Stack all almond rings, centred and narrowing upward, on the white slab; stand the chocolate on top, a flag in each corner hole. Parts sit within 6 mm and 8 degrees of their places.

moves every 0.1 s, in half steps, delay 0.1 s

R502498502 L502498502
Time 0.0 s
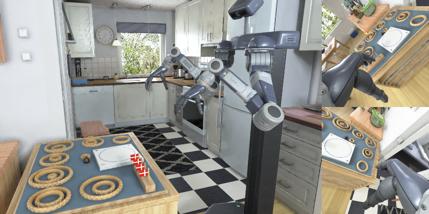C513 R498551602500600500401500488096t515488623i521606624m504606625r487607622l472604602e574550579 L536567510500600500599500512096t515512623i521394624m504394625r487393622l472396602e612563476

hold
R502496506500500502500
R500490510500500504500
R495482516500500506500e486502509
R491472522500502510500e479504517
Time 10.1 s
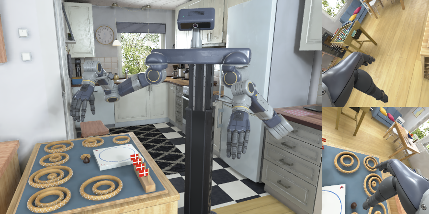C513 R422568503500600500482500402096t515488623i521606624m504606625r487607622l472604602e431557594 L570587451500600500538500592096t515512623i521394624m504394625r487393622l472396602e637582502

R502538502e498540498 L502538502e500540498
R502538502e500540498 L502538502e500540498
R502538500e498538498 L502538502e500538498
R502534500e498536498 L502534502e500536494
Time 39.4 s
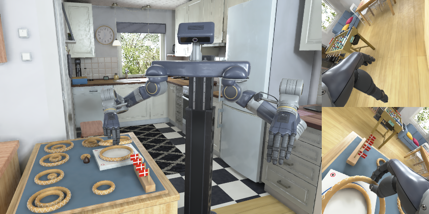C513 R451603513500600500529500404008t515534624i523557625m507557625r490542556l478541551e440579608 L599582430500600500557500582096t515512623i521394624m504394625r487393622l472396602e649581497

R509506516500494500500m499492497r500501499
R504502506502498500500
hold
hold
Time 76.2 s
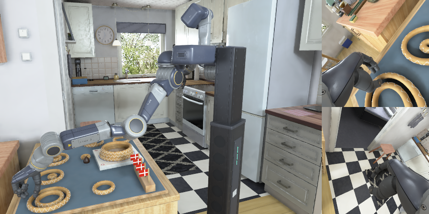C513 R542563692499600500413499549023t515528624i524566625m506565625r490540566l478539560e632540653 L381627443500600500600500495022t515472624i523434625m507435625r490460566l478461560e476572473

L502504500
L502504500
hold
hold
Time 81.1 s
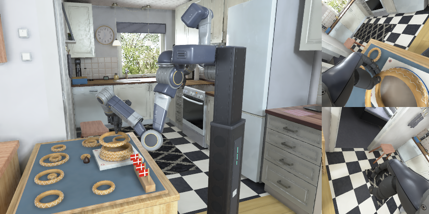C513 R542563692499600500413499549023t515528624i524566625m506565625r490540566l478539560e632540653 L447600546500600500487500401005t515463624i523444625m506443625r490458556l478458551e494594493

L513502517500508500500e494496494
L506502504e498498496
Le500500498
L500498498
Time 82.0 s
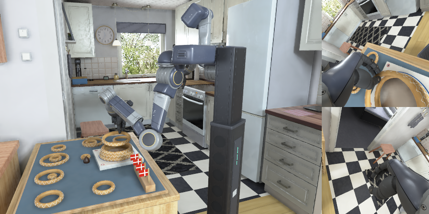C513 R542563692499600500413499549023t515528624i524566625m506565625r490540566l478539560e632540653 L449602550499600498482498402005t515463624i524444625m506443625r490457556l478458551e493593492

L500536500486502503500
L500528500488502504500
L500516498492500502500
L500506498
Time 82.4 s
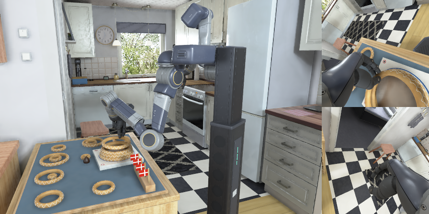C513 R542563692499600500413499549023t515528624i524566625m506565625r490540566l478539559e632540653 L449609550498599488481488403005t515463624i524444625m506443625r490457556l478458551e494594493

hold
hold
L502504498
L502508498
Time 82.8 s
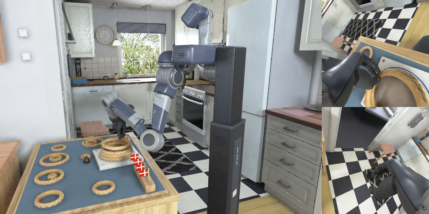C513 R542563692499600500413499549023t515528624i524566625m506565625r490540566l478539560e632540653 L449610550497599487481486403005t515463624i524444625m506443625r490457556l478458551e494594493

L500510498
L500508498t501484495i499506498m500509496
Lt500495498i500502499m500503498
L502502498t500501500i500499500m500499500
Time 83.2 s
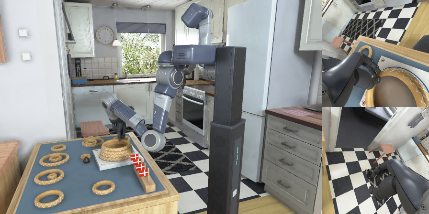C513 R542563692499600500413499549023t515528624i524566625m506565625r490540566l478539560e632540653 L449612550497599487481487403005t515464624i524444625m506443625r490457556l478458551e496595494

Lt500502500i500497500m499497500
Lt500502499i500496500m500496500
Lt500503499i500495500m500495500
Lt500507500i500493501m500494501r500501504l501502503
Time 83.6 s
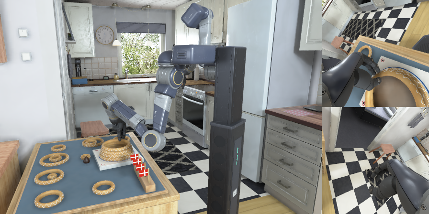C513 R542563692499600500413499549023t515528624i524566625m506565625r490540566l478539560e632540653 L449612550497599487481486403010t515466624i524441625m506441625r490457556l478458551e496595494

Lt500505501i500495501l501503504
Lm500497500r500502507l500501504
Lt500501500r500501504l500501502
Lr500500502l500500502
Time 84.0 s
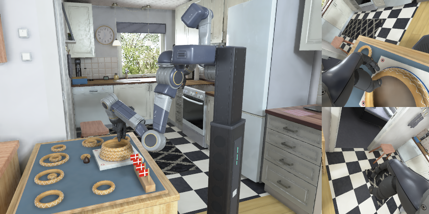C513 R542563692499600500413499549023t515528624i524566625m506565625r490540566l478539560e632540653 L449612550497599487481486403022t515472625i524435625m506435625r490459561l478460555e496595494

Lr500500502
Lr500500502l501500502
Lr500500502
Lr500500502l500500502
Ll500500502
hold
L500500496
hold
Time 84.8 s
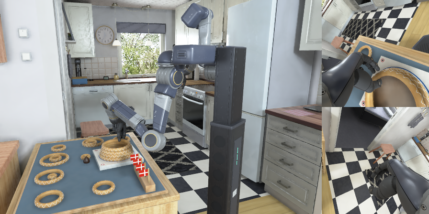C513 R542563692499600500413499549023t515528624i524566625m506565625r490540566l478539560e632540653 L449612550497599487481486403023t515472624i524435626m506434625r490459566l478461559e496595494

hold
hold
Le495492486
Le485482463
Le480472449
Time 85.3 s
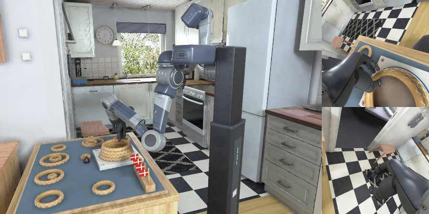C513 R542563692499600500413499549023t515528624i524566625m506565625r490540566l478539560e632540653 L449612550497599487481486403023t515472624i524435626m506434625r490459566l478461559e496594493

Le476466443
Le474460443
Le472454445
Le470448447
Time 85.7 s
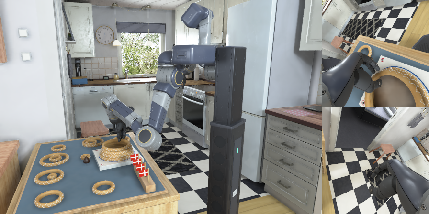C513 R542563692499600500413499549023t515528624i524566625m506565625r490540566l478539560e632540653 L449612550497599486481486403023t515472624i524435626m506434625r490459566l478461559e491587481

Le470444449
Le470442455
Le479460471
hold
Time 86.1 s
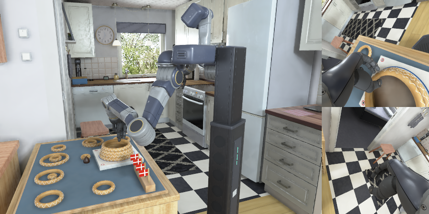C513 R542563692499600500413499549023t515528624i524566625m506565625r490540566l478539560e632540653 L449612550497599486481486403023t515472624i524435626m506434625r490459566l478461559e484574470

hold
L502488498
L498474498502498500500
L478464493504490500500
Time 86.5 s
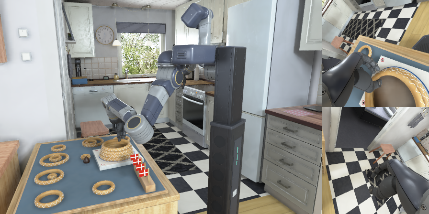C513 R542563692499600500413499549023t515528624i524566625m506565625r490540566l478539560e632540653 L449611550497599487481486403023t515472624i524435626m506434625r490459566l478461559e483572468

L454460488508482500500
L433470485510474500500
L419482481510468500500e488492500
L415492481510466500500e488494502
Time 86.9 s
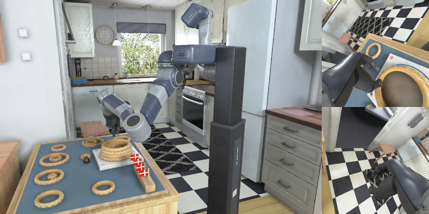C513 R542563692499600500413499549023t515528624i524566625m506565625r490540566l478539560e632540653 L440604548499600492494491401023t515472624i524435626m506434625r490459566l478461559e481571468

L415500481508466502500e490498508
L415510481508466500500e490502512
L415516481508466500500e487504514
L415520481506464500500e481502515
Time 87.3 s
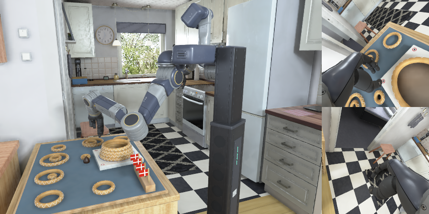C513 R542563692499600500413499549023t515528624i524566625m506565625r490540566l478539560e632540653 L423603545500600497517497402023t515472624i524435626m506434625r490459566l478461559e478570470

L415520483502464502500e475496517
L415520483500466502500e471494519
L415520483500466502500e467492521
L415524483500464502500e465490525
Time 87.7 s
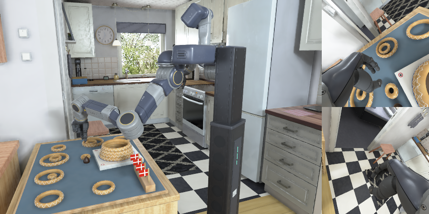C513 R542563692499600500413499549023t515528624i524566625m506565625r490540566l478539560e632540653 L401609541501600501546501411023t515472624i524435626m506434625r490459566l478461559e473569473

L415522483500464502500
L415524483498466502500
L415524483498466502500
L415524483500466502500
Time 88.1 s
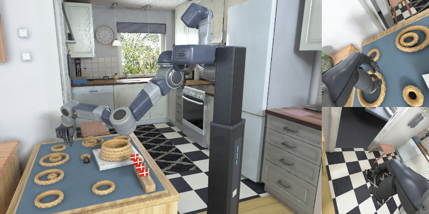C513 R542563692499600500413499549023t515528624i524566625m506565625r490540566l478539560e632540653 L381614537501600501568500427023t515472624i524435626m506434625r490459566l478461559e465567480

L415524483500466502500
L419526485500466502500
L427522485498470502500
L448516490498478502500
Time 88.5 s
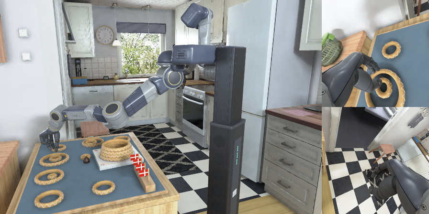C513 R542563692499600500413499549023t515528624i524566625m506565625r490540566l478539560e632540653 L362620534501600501585500447023t515472624i524435626m506434625r490459566l478461559e455563491

L468508495500486502500
L486502495
hold
hold
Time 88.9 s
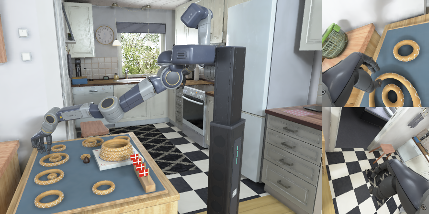C513 R542563692499600500413499549023t515528624i524566625m506565625r490540566l478539560e632540653 L354623532500600501590500457023t515472624i524435626m506434625r490459566l478461559e450559499

hold
hold
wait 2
L504498502
hold
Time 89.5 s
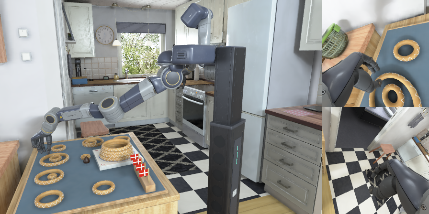C513 R542563692499600500413499549023t515528624i524566625m506565625r490540566l478539560e632540653 L354623532500600501590501457023t515472624i524435626m506434625r490459566l478461559e450560499

hold
L502498498
hold
L502502498
L502510500498500500500
L502516500
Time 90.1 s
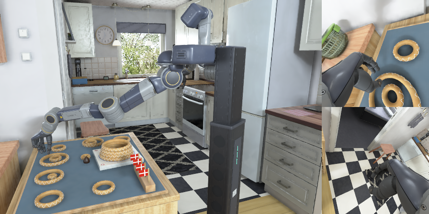C513 R542563692499600500413499549023t515528624i524566625m506565625r490540566l478539560e632540653 L354623533500600501590500457023t515472624i524435626m506434625r490459566l478461559e450560499

L502520500
L502520498
L502516500
L502510498
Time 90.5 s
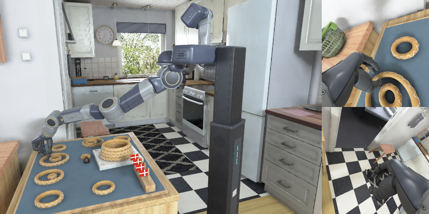C513 R542563692499600500413499549023t515528624i524566625m506565625r490540566l478539560e632540653 L354627533500600500590500457023t515472624i524435626m506434625r490459566l478461559e450561501

hold
hold
Lt500496500i500505500m500504500
Lt500495500
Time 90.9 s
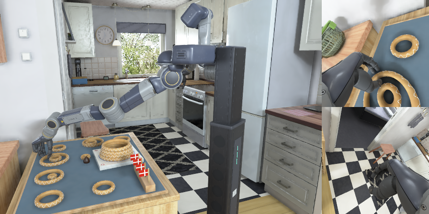C513 R542563692499600500413499549023t515528624i524566625m506565625r490540566l478539560e632540653 L354629533500600500590500457023t515472624i524435626m506434625r490459566l478461559e450561502

Lt500495500i500506500m500504500
Lt500496500i500506500m500504500
Lt500496500i500506500m500504500
Lt500501500i500501499m500505500
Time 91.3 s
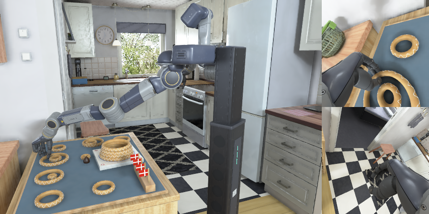C513 R542563692499600500413499549023t515528624i524566625m506565625r490540566l478539560e632540653 L354629533500600500590500457011t515467625i524441626m506440625r490459566l478461559e450561502

Lm500505500
Lt500497499i499503499m500500499
Lt501487497i499507499m500502498r500500499l501500499
Lt502479493i498510497m500505496r500500497l501500497
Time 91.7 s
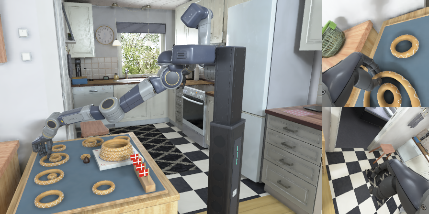C513 R542563692499600500413499549023t515528624i524566625m506565625r490540566l478539560e632540653 L354629533500600500590500457010t515468625i524443625m506442625r490459566l478460559e450561502

L502496500t503476491i498512495m500509496
L502486500i497513495r500500497l501500497
L502470498t503480492m499508497r500500497
L506448498t503483494m499509496l500500498e501484468
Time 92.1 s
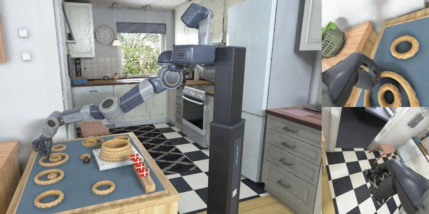C513 R542563692499600500413499549023t515528624i524566625m506565625r490540566l478539560e632540653 L354627533500600500590500457000t515459622i523447624m507445624r490460562l479460556e450561502

L516434501500504500500t502490496i499506497m499504498r500500497l500500498
L544434506500516500500t502489496i499507497l500500498
L574444513500528500500t500504503i501501501m500500503r500500506l500501505
L591454516500534500500
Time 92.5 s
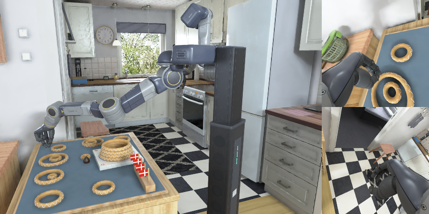C513 R542563692499600500413499549023t515528624i524566625m506565625r490540566l478539560e632540653 L358615533499600499588500452000t515455621i523449624m506448623r490460559l479460554e453559491

L595460516500538498500t500502503m501502502l500500505e540514448
L595460516502538498500t500500501i499501500m500501500e536508453
L579468515502532498500t501490496i498505498m500505497r500500499l500499499
L542484508500518498500t502482492i497510496m499509495r500500497l501500497
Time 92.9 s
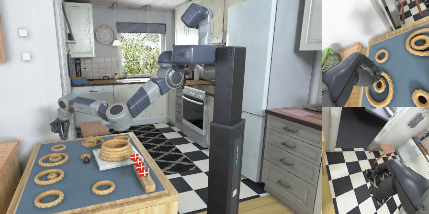C513 R542563692499600500413499549023t515528624i524566625m506565625r490540566l478539560e632540653 L380604537499600500570501428000t515459625i524449625m506448625r490460566l478461559e462563478

Lt502483493l501499497
Lt501493498i499504499m499504499r500500497l501499497
Lt501498500i500502500m500501500r500500497
Lt500499500i500501500r500500497l500500498
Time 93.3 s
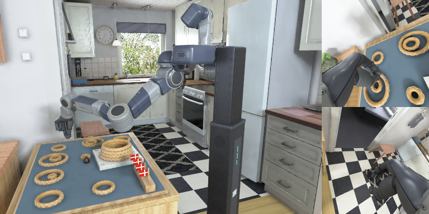C513 R542563692499600500413499549023t515528624i524566625m506565625r490540566l478539560e632540653 L383604538500600500566500425000t515457624i524450625m506450625r490460562l479460556e464563477

L500500498500498500500t500498499m500500499l500500498
L490504494500492500500t500502499i500496500m500496500r500500501l501500500
L476510491502486500500t500509500i501490501m500489501l500501504
L460520486502476500500t500513500i501488500m500486501r500500502l500501504
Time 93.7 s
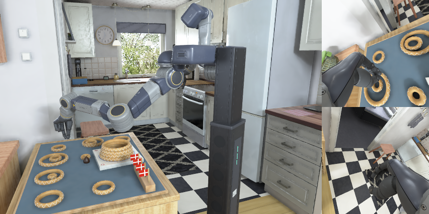C513 R542563692499600500413499549023t515528624i524566625m506565625r490540566l478539560e632540653 L381604537500600500569500428000t514460624i524450626m506447625r490460561l479460555e464563477

L449528482500468500500i500487499m500489500r500500502l500500503
L443530482500464500500r500500502l500500502
L443530482500464502500r500500502
L443532480500464502500r500500502
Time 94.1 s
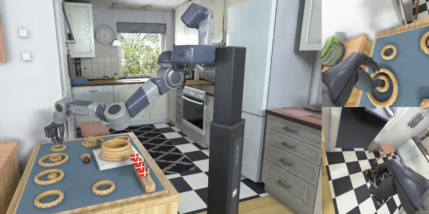C513 R542563692499600500413499549023t515528624i524566625m506565625r490540566l478539560e632540653 L371610534501600500583500443021t515471624i524436625m506435625r490460563l479460558e460563482

L443534480500464502500r500500502
L443536480498464502500
L447536482498466502500
L460528486500474502500
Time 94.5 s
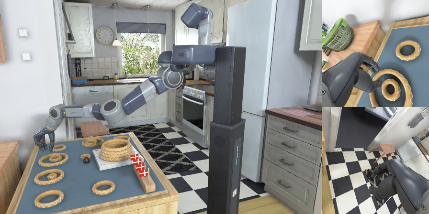C513 R542563692499600500413499549023t515528624i524566625m506565625r490540566l478539560e632540653 L358618530500600500595500468022t515472624i524435625m506434625r490460566l479461559e454561491

L476516491500484502500
L490504494500492502500
L498500498
hold
